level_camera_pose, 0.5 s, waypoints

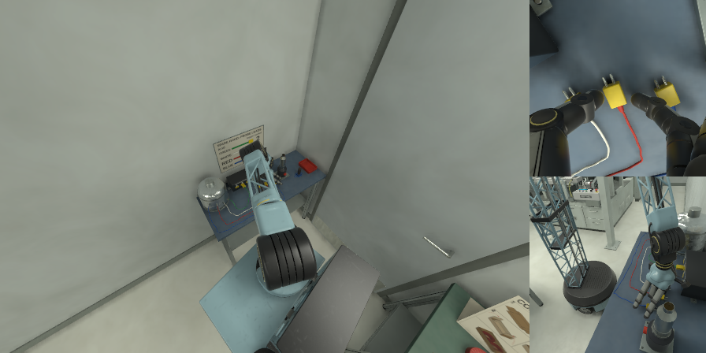R 13 1190 965, -1 100 6, 100 0 8, 36, tips 0 -31 176, 30 125 157, 0 28 178, -30 125 157. Camera 1217, 0 75 66, 100 0 0
R503797491499600506600500508036t500500500i500500500m500500500r500500500

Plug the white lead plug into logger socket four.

R503798491499600507600500508036t500501500i500499501r500499501
